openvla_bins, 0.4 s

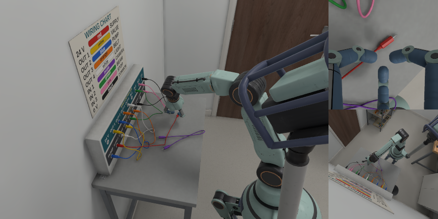R 70 14 1196, 16 47 87, 98 -21 -7, 22, tips 0 -19 132, 16 9 132, -16 9 133. Base. Camera 829, -2 -77 -64

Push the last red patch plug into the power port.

133 143 156 128 128 128 40 128 128 128 128 128 128 128 128 128 128 128 128
